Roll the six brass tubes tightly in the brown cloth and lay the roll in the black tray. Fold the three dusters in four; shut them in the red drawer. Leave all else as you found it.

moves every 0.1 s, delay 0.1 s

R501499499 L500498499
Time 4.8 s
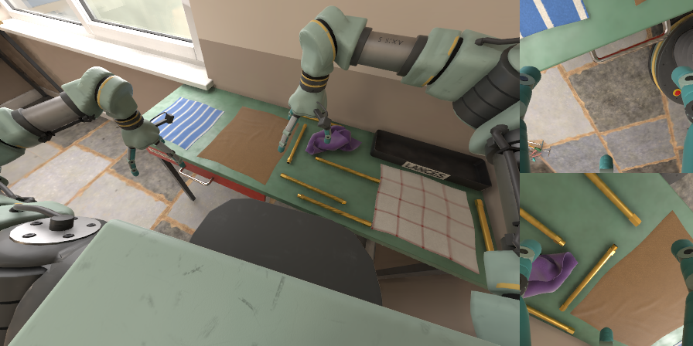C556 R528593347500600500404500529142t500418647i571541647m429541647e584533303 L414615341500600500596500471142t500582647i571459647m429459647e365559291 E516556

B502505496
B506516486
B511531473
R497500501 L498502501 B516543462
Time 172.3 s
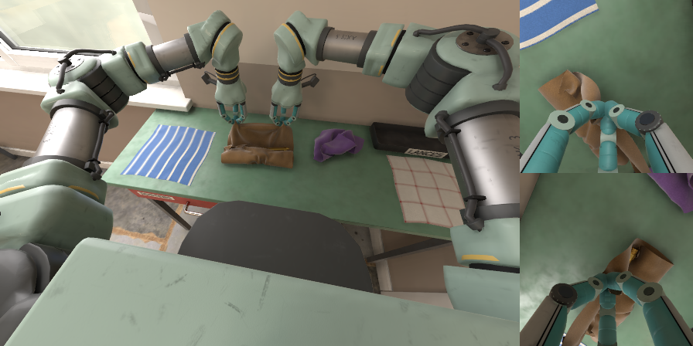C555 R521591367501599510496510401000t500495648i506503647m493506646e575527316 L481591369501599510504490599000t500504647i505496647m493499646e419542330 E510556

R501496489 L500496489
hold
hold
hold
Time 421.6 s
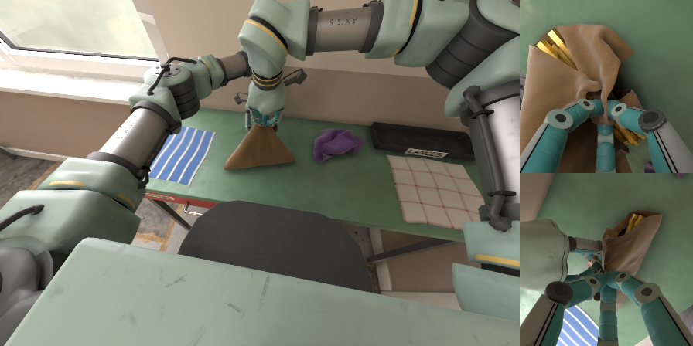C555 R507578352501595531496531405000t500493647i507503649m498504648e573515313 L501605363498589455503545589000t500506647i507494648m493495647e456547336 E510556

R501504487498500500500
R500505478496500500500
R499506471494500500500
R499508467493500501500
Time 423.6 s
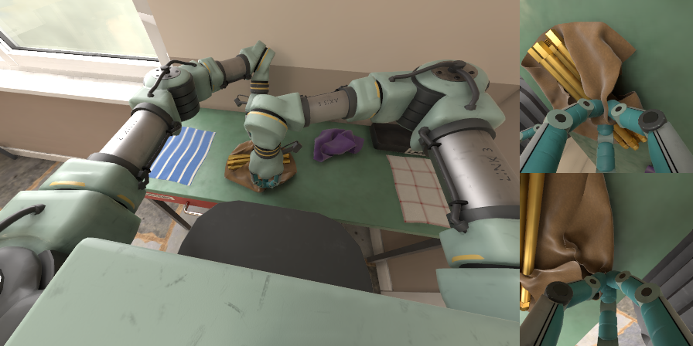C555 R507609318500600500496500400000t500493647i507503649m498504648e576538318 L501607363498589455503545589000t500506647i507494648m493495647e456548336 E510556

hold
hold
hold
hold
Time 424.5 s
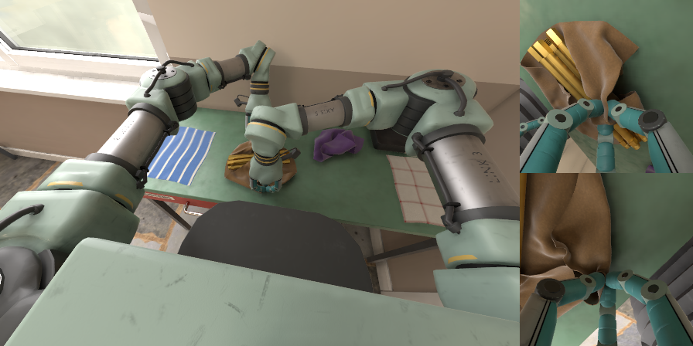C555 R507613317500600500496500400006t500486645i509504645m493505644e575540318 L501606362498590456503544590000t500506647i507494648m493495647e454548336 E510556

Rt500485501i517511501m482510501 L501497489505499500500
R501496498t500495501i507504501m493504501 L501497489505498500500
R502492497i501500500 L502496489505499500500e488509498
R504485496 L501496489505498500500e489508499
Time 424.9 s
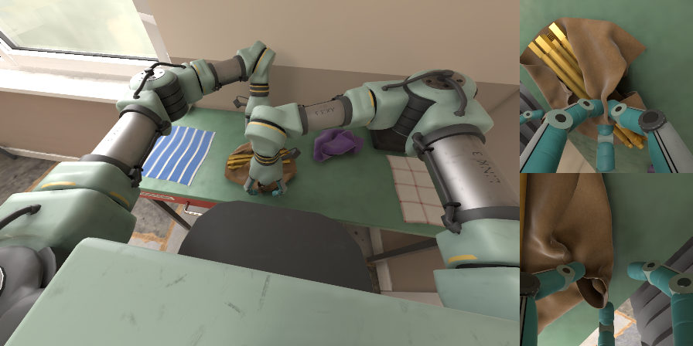C555 R507613316500600500496500400052t500466646i530517647m471517646e575540318 L501606359499592461502539592000t500506647i507494648m493495647e449549336 E510556

R506481496 L501497489505498500500
R510480497500499500500 L501498489505498499500
R514481498500498500500 L501499489504499499500
R517482499 L501499489504499500500
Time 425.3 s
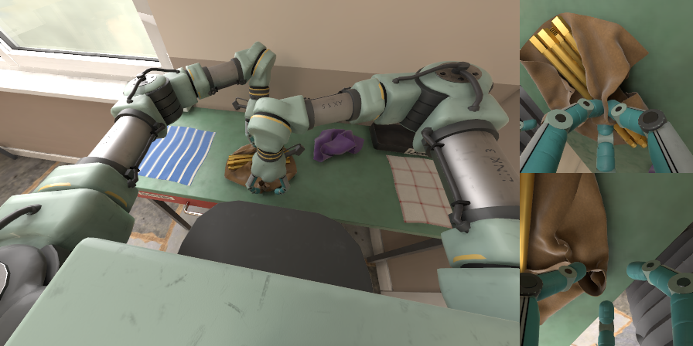C555 R509608316500600500496500400051t500467647i529516646m471517647e577537317 L501606357500594467500533594000t500506647i507494648m493495647e444552336 E510556

R519483500500497500500 L501500489504499500500
R520483500 L501500489504499500500
R520484501500497500500 L501501489504499500500
R520484501500497500500 L501501489504499500500
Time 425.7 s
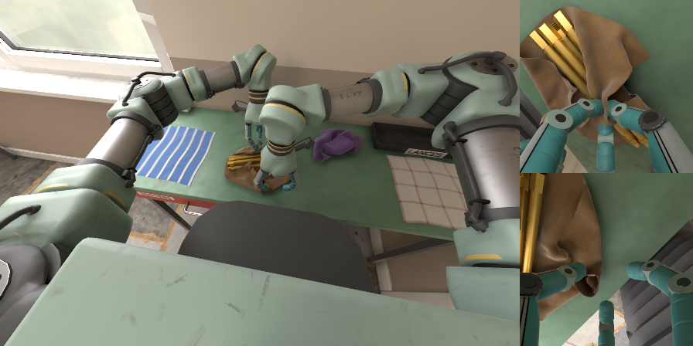C555 R515602316500600500499500400051t500467647i529516646m471517647e583533315 L502606354501596471499529596000t500506647i507494648m493495647e441554335 E510556

R520485501500497500500 L501501489504498500500
R518486500 L501500491
R514489500500498500500 L501500493502499500500
L500499495
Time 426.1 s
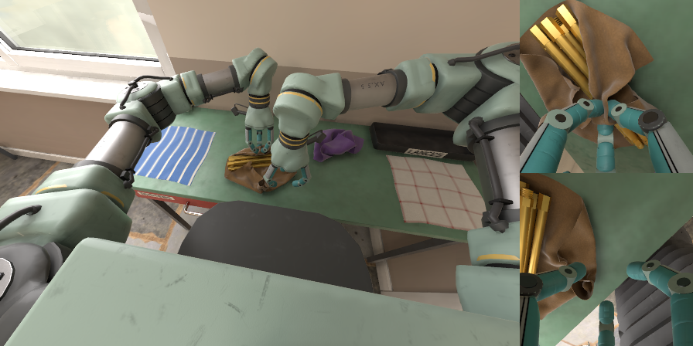C555 R521598317500600500502500400051t500467647i529516646m471517647e589530313 L502607351501597475498525597000t500506647i507494648m493495647e439555335 E510556

R504495499 L500499497501500500500
hold
hold
R500499499
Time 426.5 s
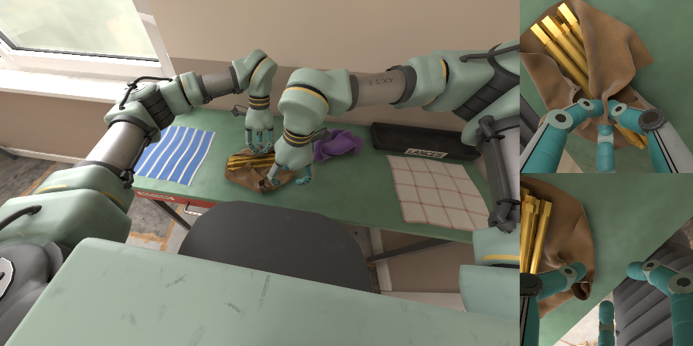C555 R522597317500600500503500400051t500467647i529516646m471517647e591528312 L502607350501597476498524597000t500506647i507494648m493495647e438556335 E510556

hold
hold
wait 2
R499499499
hold
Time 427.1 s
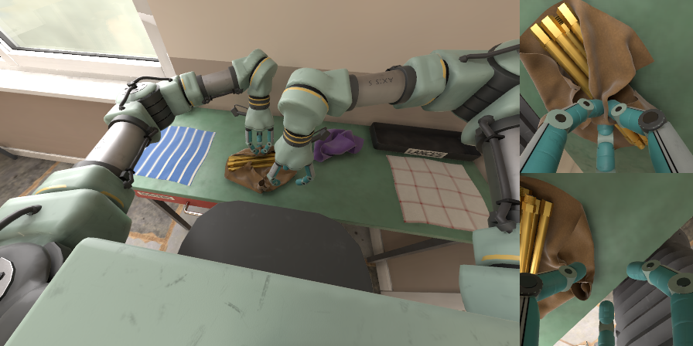C555 R522597317500600500503500400051t500467647i529516646m471517647e591528312 L502607350501597476498524597000t500506647i507494648m493495647e438556335 E510556

hold
R500499499
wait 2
R504498502 L500499497t500473480i467521469m531519471
R507497505 L500499496t500490491i484511486m515510487
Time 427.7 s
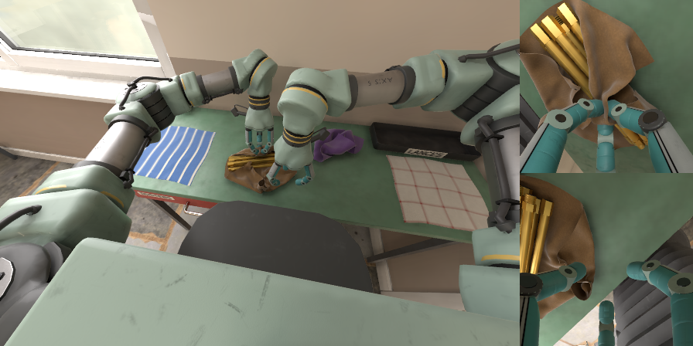C555 R522597317500600500503500400051t500467647i529516646m471517647e591528312 L502607350501597476498524597000t500506647i507494648m493495647e438556335 E510556

R513496509 L500499495t500511498i506498497m494497498
R517495512 L500498495t500519499i515492499m485492500
R520495515 L501498495t500521501i517490500m483490501
R521494516 L501498495t500513501i514492502m487492502
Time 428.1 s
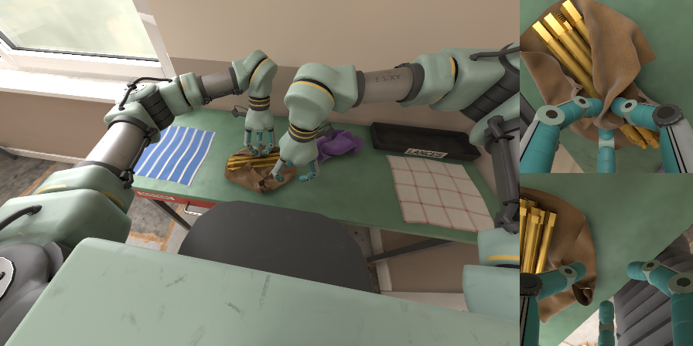C555 R526596320500600500503500400051t500467647i529516646m471517647e594528311 L502607349501597476498524597019t500519646i514492645m485492645e438556335 E510556

R520494517 L500498495t500504501i505497501m495497501
R518494518 L500499495t500499500
R516495519499499500500 L500498495i499501500m501501500
R514496521498498500500 L500498495501499500500t500499500
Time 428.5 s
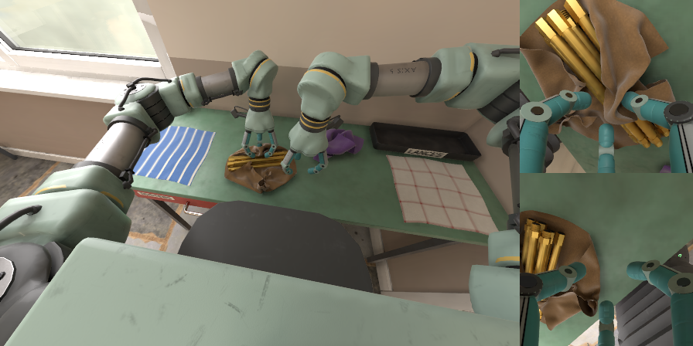C555 R532595326500600499503499400051t500467647i529516646m471517647e598526308 L502607348501597476498524597037t500527647i523487647m477487647e437556334 E510556

R513497522497498500500 L499496495502496501500
R511498523497498500500 L498494495503492501500
R508498524496497499500 L496491494505487502500
R506499525496497499500 L495489492507482502500
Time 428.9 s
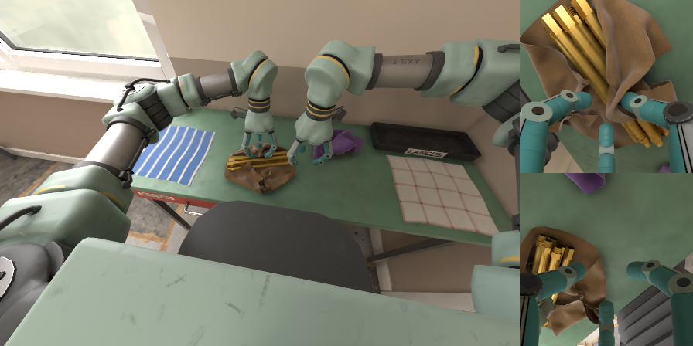C555 R536594333500600496505496400051t500467647i529516646m471517647e600526307 L502606347501597478493522597036t500526647i522487647m477487646e437556334 E510556

R505499526496496499500 L494490491508479503500
R504499527496496500500 L494492491509477503500
R503500527496496500500 L493494491509477502500
R501500526496497500500 L492497491509477502500
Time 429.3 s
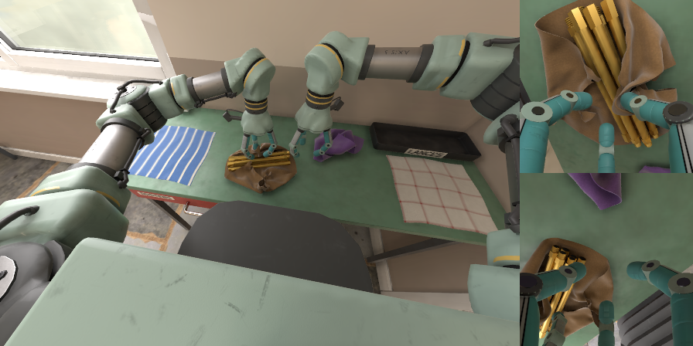C555 R537594341501600491509491401051t500467647i529516646m471517647e596525309 L500603345502599487471513595036t500526647i522487647m477487646e433557334 E510556

R499501525497498500500 L492499491509477501500
R496501523497498500500 L491501491509476501500
R493502523 L491501491509476501500
R490503522499498499500 L491502490509477501500e491503497
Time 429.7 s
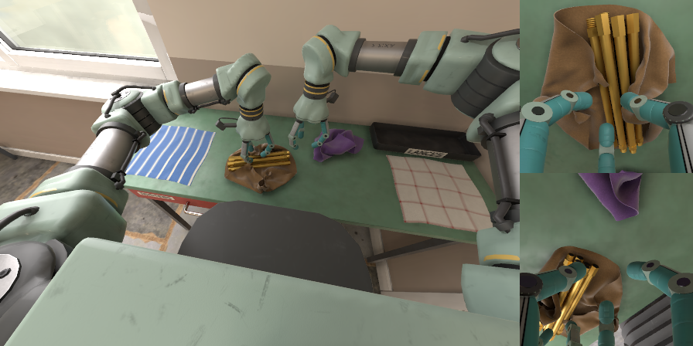C555 R537595350501599487512487402051t500467647i529516646m471517647e590526312 L498603342503600497447504585036t500526647i522487647m477487646e429559332 E510556

R487504521 L492502491509477501500e491499498
R485504519 L492502491508477501500e491494499
R483504519500500500500 L493502492509476501500e493493500
R483504518 L493503492508476500500e496492500
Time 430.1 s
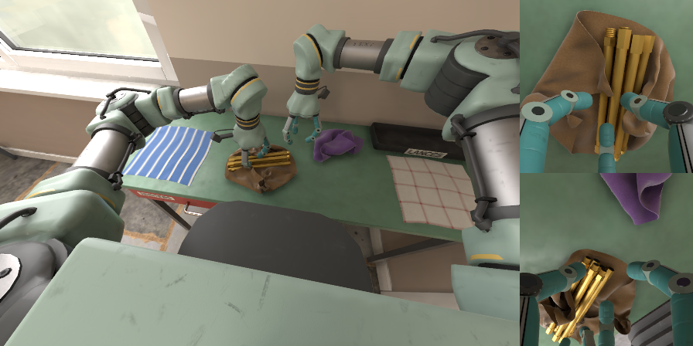C555 R533596356502599486513486402051t500467647i529516646m471517647e582527315 L495605340501600507428496569036t500526647i522487647m477487646e426560331 E510556

R482504519 L495505493509477500500e498492501
R483505518 L496505495508477499500e499492501
R484504516 L498506496507481499500e501495501
R488503512 L499505497506484498500e501499500
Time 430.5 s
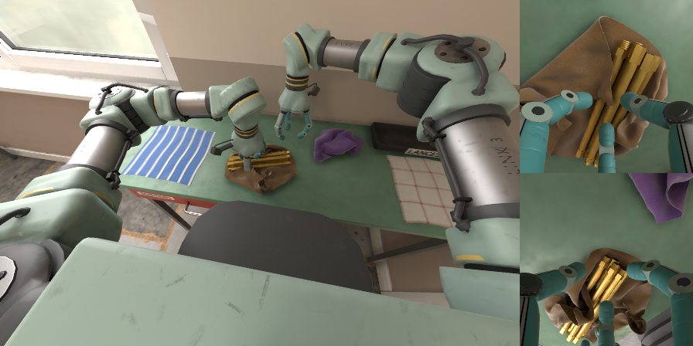C555 R527598363502599486513485402051t500467647i529516646m471517647e573529317 L493606339498599517413490548036t500526647i522487647m477487646e425557332 E510556

Le501500500
R497500502 L501501498502495499500
hold
hold
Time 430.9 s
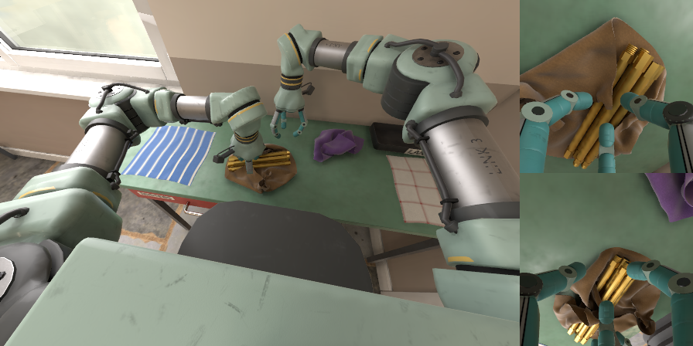C555 R525599365502599486513486402051t500467647i529516646m471517647e567531318 L493608338498598521408490537036t500526647i522487647m477487646e426556332 E510556

hold
hold
hold
L500499500
R501498498
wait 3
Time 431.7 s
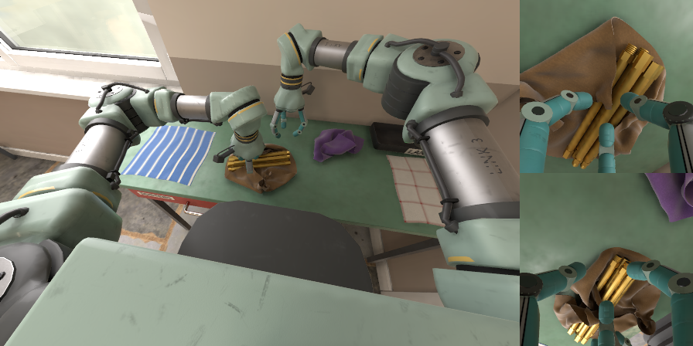C555 R525599365502599486513486402051t500467647i529516646m471517647e567531318 L493607339498598520408490537036t500526647i522487647m477487646e425556332 E510556

L501500498
L501502497e502499500
L502505496e502496501
L502506495
L502507494
L501508494
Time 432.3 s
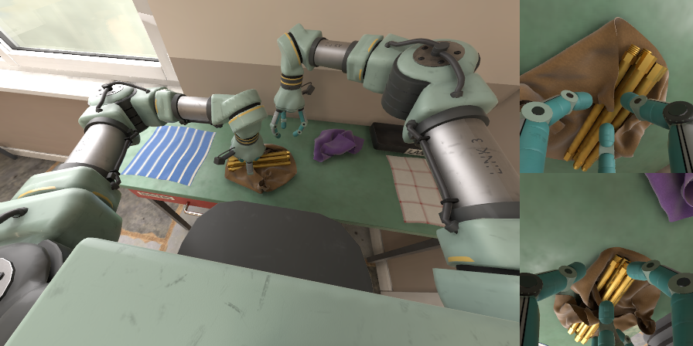C555 R525599365502599486513486402051t500467647i529516646m471517647e567531318 L494609338497598521408490537036t500526647i522487647m477487646e426555332 E510556

L501508495
L501509496
L501508497
L501506498
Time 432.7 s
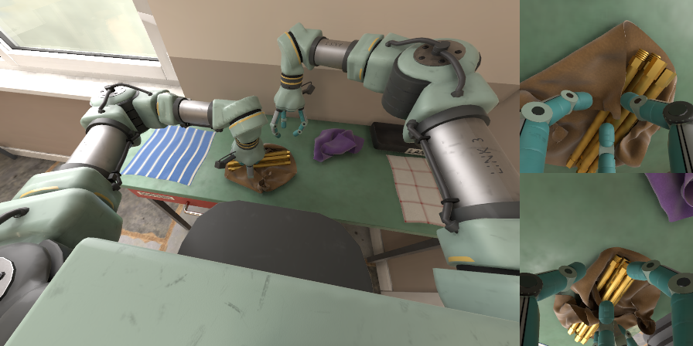C555 R525598365502599486513486402051t500467647i529516646m471517647e567531318 L494612337498598521408490537036t500526647i522487647m477487646e426557332 E510556

hold
hold
hold
hold
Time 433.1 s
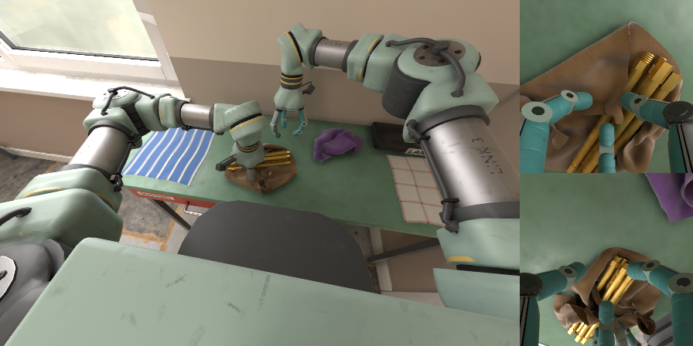C555 R525598365502599486513486402051t500467647i529516646m471517647e567531318 L494613337498598521408490537036t500526647i522487647m477487646e426558332 E510556

L500499500t500495500i496502500m504502500
hold
L500499501t500495500i496502500m504502500
Lt500495500i496503500m504502500
L500498501t500495500i496503500m504502500
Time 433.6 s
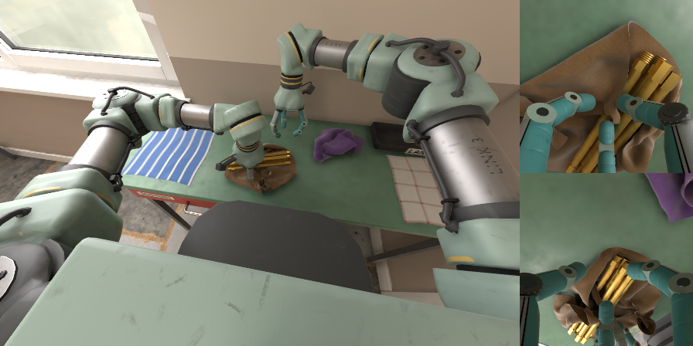C555 R525598365502599486513486402051t500467647i529516646m471517647e567531318 L494614337498598520408490537027t500521647i519489647m481489646e426558332 E510556

Lt500495500i496503500m504502500
L500498501t500495500i496502500m504502500
L501498501t500495500i495502500m504502500
L501498501t500495500i495502500m504502500
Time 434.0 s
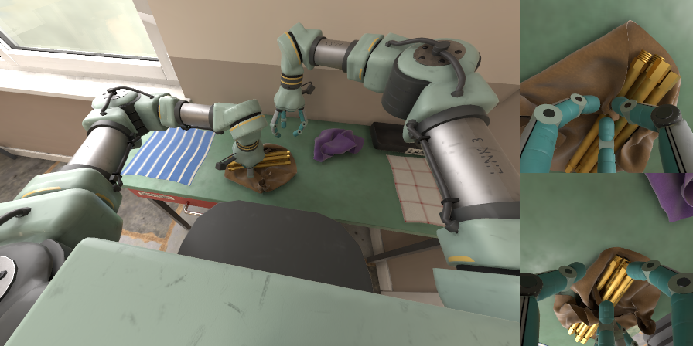C555 R525598365502599486513486402051t500467647i529516646m471517647e567531318 L494613337498598520408490537016t500515647i514492647m485492647e426558332 E510556

L501498501t500495500i495503500m504503500
Lt500495500i495503500m504503500
L500498501t500495500i495503500m504503500
Lt500495500i495503500m505503500
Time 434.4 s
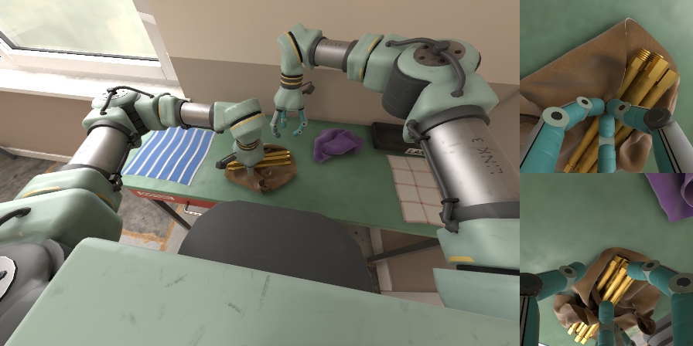C555 R525598365502599486513486402051t500467647i529516646m471517647e567531318 L494613338498598520408490537004t500509647i509495647m490494647e426558332 E510556

L500498501t500495500i495503500m505503500
Lt500494499i494503499m506503499
Lt500493499i494504499m507504499
Lt500492496i491505495m510506495
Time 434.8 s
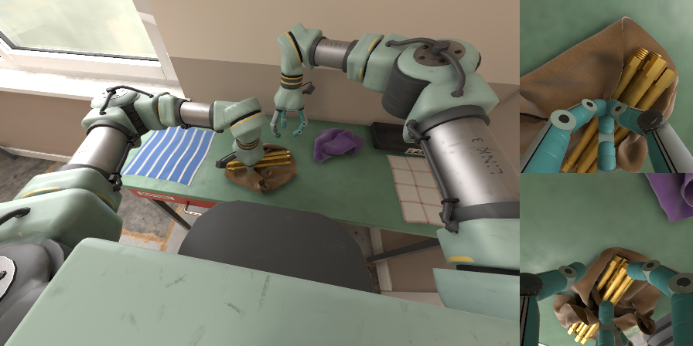C555 R525598365502599486513486402051t500467647i529516646m471517647e567531318 L494613338498598520408490537000t500506648i505496648m491495649e426557332 E510556

Lt500480488i477514482m525515482
Lt500469477i465521466m536522466
Lt500466474i463523461m538523461
Lt500467475m537520463
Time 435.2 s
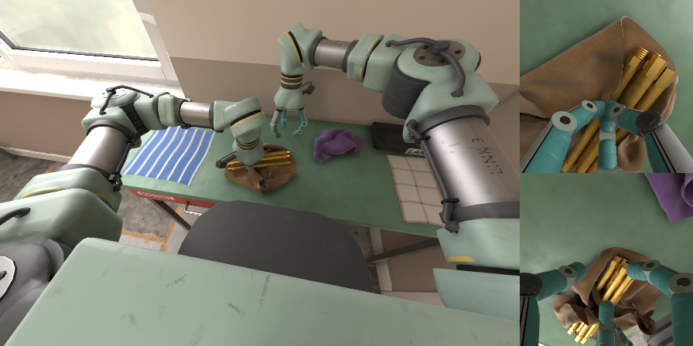C555 R525598365502599486513486402051t500467647i529516646m471517647e567531318 L494613339498598520408490537000t500504647i504495648m494499647e426557332 E510556

Lt500468476
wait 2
L499495498500501501500
L497490496499503501500
L493484494498506501500
L490480492497509501500
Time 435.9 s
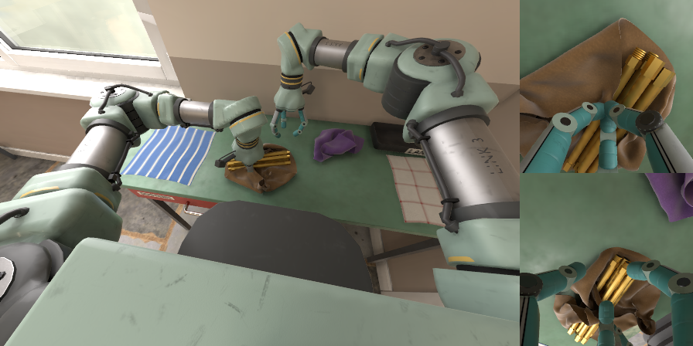C555 R525598365502599486513486402051t500467647i529516646m471517647e567531318 L493612338497598520408489539000t500504647i502494648m493498648e426557332 E510556

L487480489496511501500
L485481487495513502500
L483484486495515502500
L481487485494517502500
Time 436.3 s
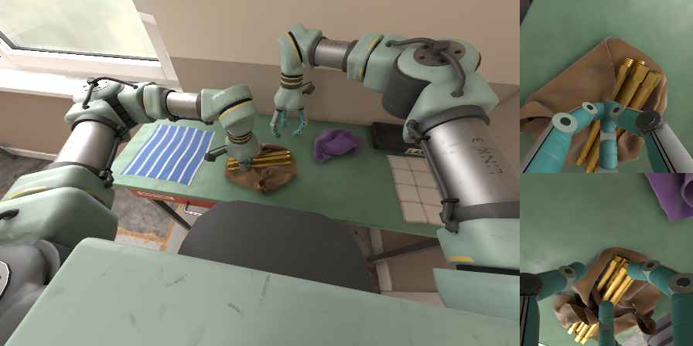C555 R525598365502599486513486402051t500467647i529516646m471517647e567531318 L489606335498599516414490550000t500504647i502494648m493498648e421552331 E510556

L479491484494518502500t500500499i501504499m504500499
L478495484494518501500i501503499m503499499
L477499484494518501500t500500499i501503499m503499499
L477502485494518501500t500494496i493506495m510503495
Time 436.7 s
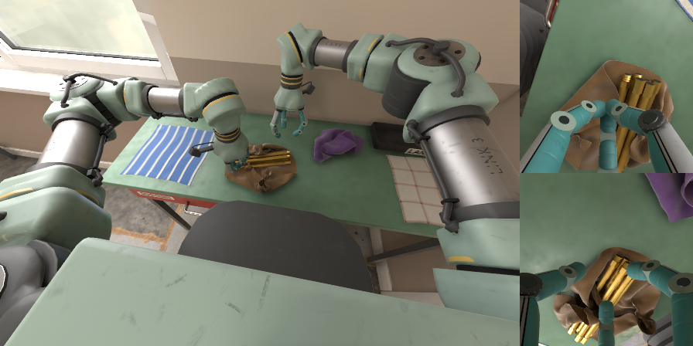C555 R525598365502599486513486402051t500467647i529516646m471517647e567531318 L483604330499599510425493566000t500507648i505495648m492497648e415549328 E510556

L477505486494518501500i493505495m509503495
L477508487494518501500t500496497i495504496m507502496
L478511488495518500500t500495497i495504496m508502496
L479513488496518500500
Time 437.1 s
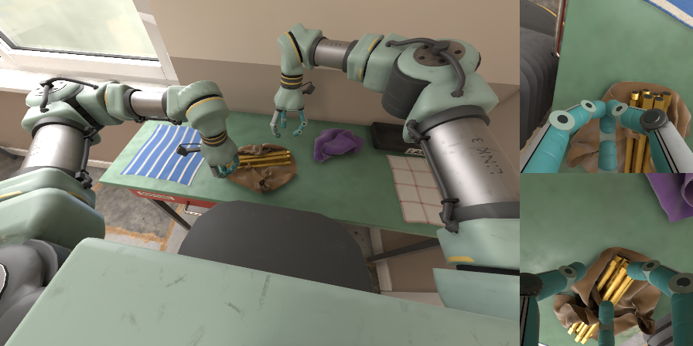C555 R525598365502599486513486402051t500467647i529516646m471517647e567531318 L475606326500600504440497580000t500507647i505495647m492497648e407549324 E510556

L481516490497518500500
L483517491498517501500t500495498
L487517493499514501500m507502497
L490514494499511500500t500496498
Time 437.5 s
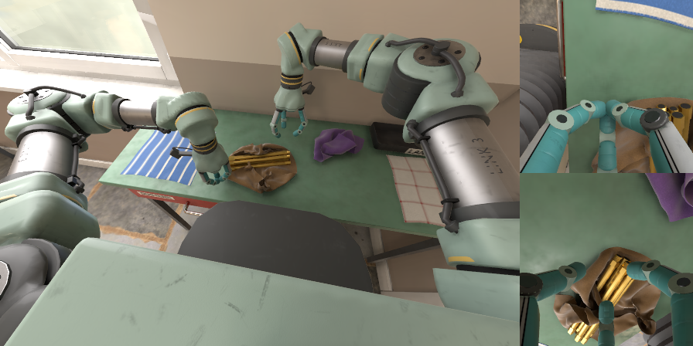C555 R525598365502599486513486402051t500467647i529516646m471517647e567531318 L469611323500600500456500590000t500507647i505495647m492497648e400551320 E510556

L495509496500507500500
Lm507501496
hold
Li495504497
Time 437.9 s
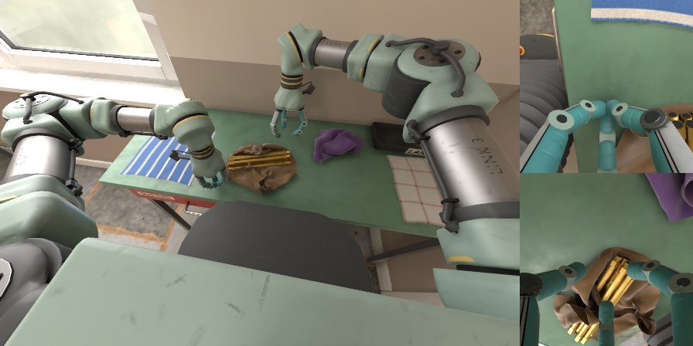C555 R525598365502599486513486402051t500467647i529516646m471517647e567531318 L467614322500600500463500593000t500507647i505495647m492497648e398553318 E510556

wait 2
R500499499t500505500i496498500m505497500 L502495500500503500500t500499498i498503498m504500498
R498500499501502500500 L505491501500508500500t500511500i508496500m493493500
R496501499502503500500t500506500i496498500m505497500 L508486503500514500500t500519499i520490500m482487500
R494503499502505500500i496498500 L511483504500519500500t500526500i523487500m478485500
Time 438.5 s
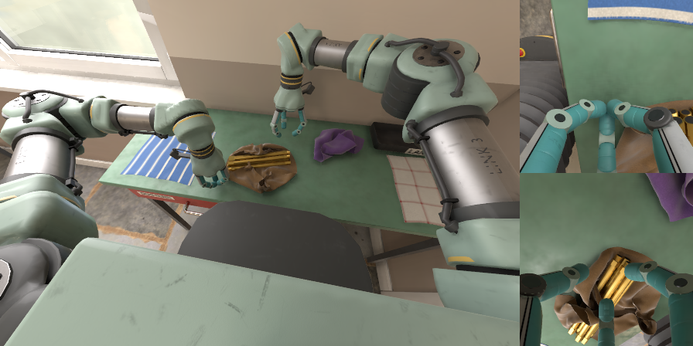C555 R524599365502599486512486402043t500471647i526515646m475515647e567531318 L468613322500600500467500595006t500512646i508494646m490494647e398552318 E510556

R493503499503506500500t500507497i492495497m509495496 L514482504500521500500
R492504499503506500500t500501500i498499500m501499500 L515484505500523500500i510495500m491495500
R492503499503506500500t500499500 L516488505499523501500t500503500
R492503499503506500500 L517491505499524501500
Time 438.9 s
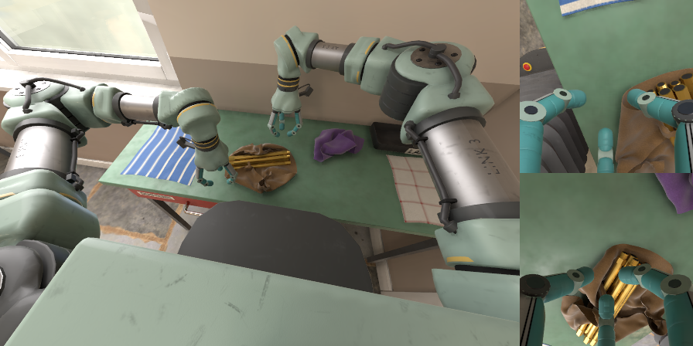C555 R522600366501599489506489401032t500476646i521512645m480512646e567532318 L472608324500600500490500599052t500534646i528483647m471482647e401548321 E510556

R492503499503506500500 L517494505499524501500m500501500
R492503499503506500500 L518496505499524500500t500499500
R492503499503506500500 L518498505499523500500
R492503499503506500500 L518499505499523500500i500501500
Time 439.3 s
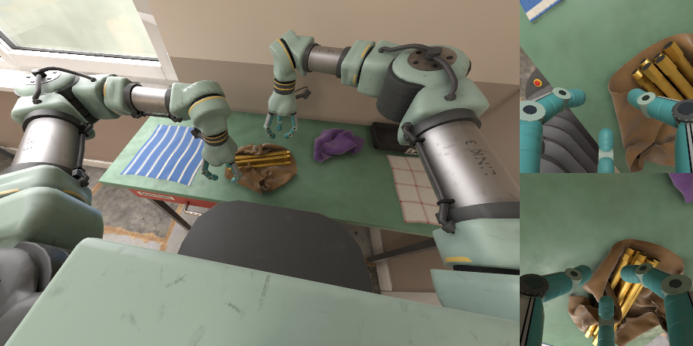C555 R519601366501600492500492400036t500474646i523513646m478513647e566533318 L477607326499600499516502599052t500534646i529483647m471483647e407545325 E510556

R492503499503506500500 L518499505499523500500
R492504499503506500500 L518499505499523500500
R492504499503506500500 L518499505499523501500
R492504499503506500500 L518499505499524501500
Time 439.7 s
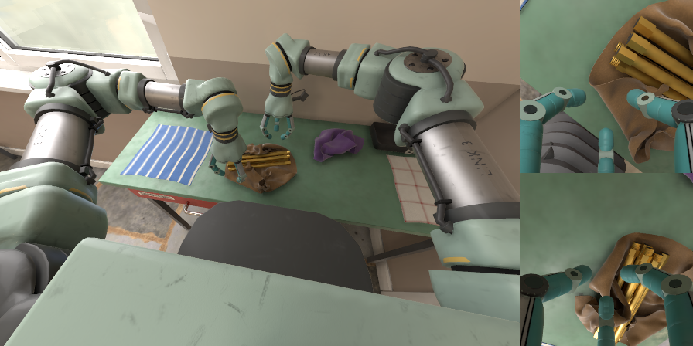C555 R516603366501600495493495400036t500473646i523513646m478513647e565534319 L482607328499600497540503592051t500534646i529484647m471483647e413543328 E510556

R493503499503506500500 L519498505499524500500
R493504499502506500500 L518499505499524500500
R494505499502505500500 L518500505499522500500
R494506499502505500500 L518501505500521500500
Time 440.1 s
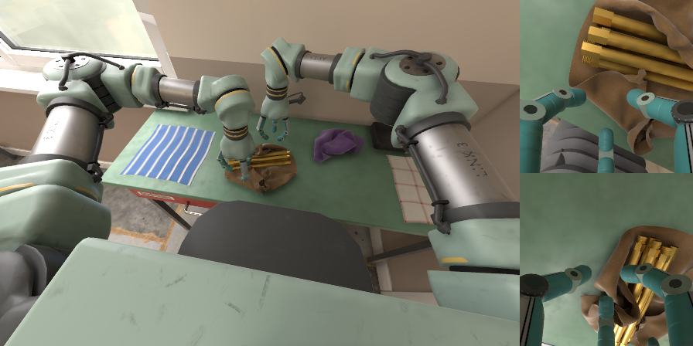C555 R514604366500600498487498401036t500473646i523513646m478513647e564535319 L488607330497600497562504578051t500534646i529484647m471483647e419541330 E510556

R496508499 L518503505500519500500
R496509498502503500500 L518505504500517500500
R498510498 L515508504499512501500
R499509497 L513509503
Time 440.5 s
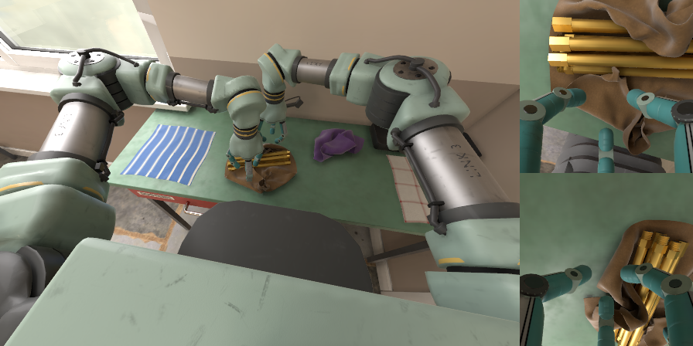C555 R512607366501600499483500402036t500473646i523513646m478513647e563537319 L493608332496600497577505564051t500534646i529484647m471483647e425540332 E510556

L508507501500502500500
hold
hold
hold
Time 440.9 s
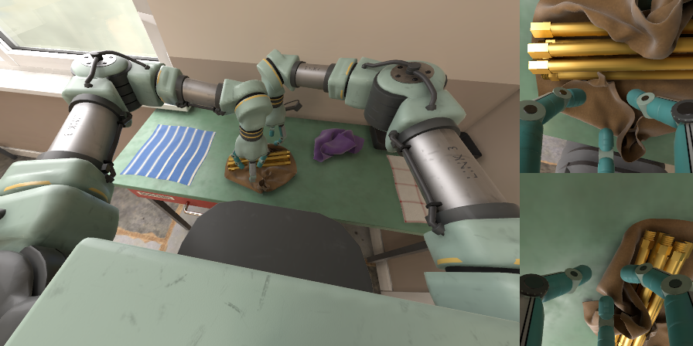C555 R512609366501600500482500402036t500473646i523513646m478513647e563538319 L496611332496600497579505561051t500534646i529484647m471483647e429541333 E510556

R501501499 L500501499
R501503499 L500503499
R500507499 L500506498
R500509499 L500508498
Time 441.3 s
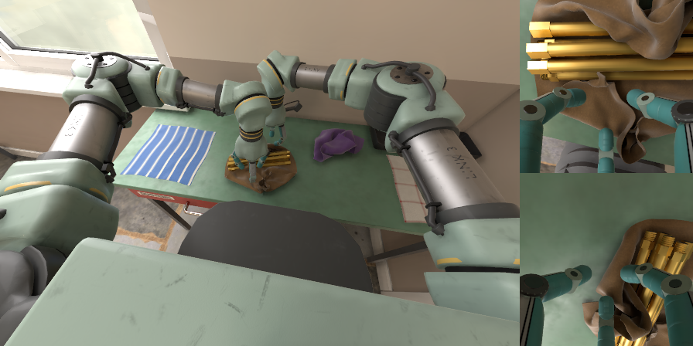C555 R512610366500600500482500402036t500473646i523513646m478513647e563539319 L496611332496600497579505561051t500534646i529484647m471483647e429541333 E510556

R500511499 L500510498
R500511499 L500510498
R500510499 L500509498
R500507499 L501506498
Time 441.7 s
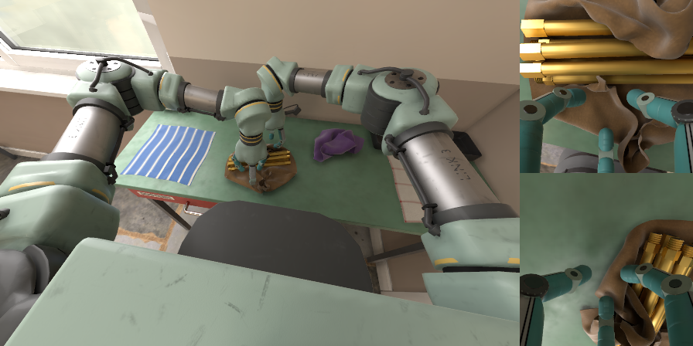C555 R512614366500600500482500402036t500473646i523513646m478513647e563541319 L495615332496600497579505561051t500534646i529484647m471483647e429544333 E510556

L501503498
R501501498 L501501498
hold
hold
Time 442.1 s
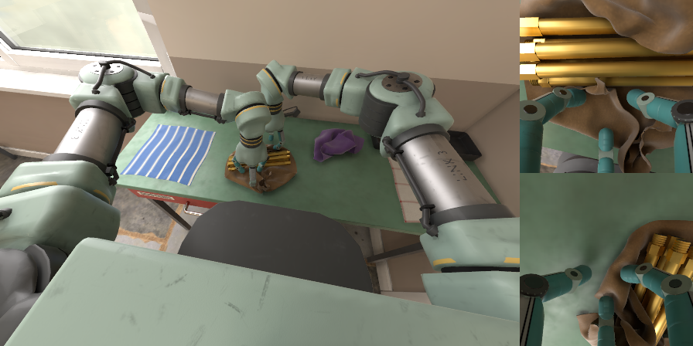C555 R512615366501600500482500402036t500473646i523513646m478513647e562542319 L495616332496600497579505561051t500534646i529484647m471483647e429545333 E510556

hold
Rt500503500i497499500m504498499 L500499499t500496501i496502500m504503500
R500499498t500504500i496498500m505497499 Li495502500m505503500
Rt500504500m505497500 L499499498t500495500i495503500m505503500
R500499497t500504500i496498500m504498500 Lt500494500i495503500m505503500
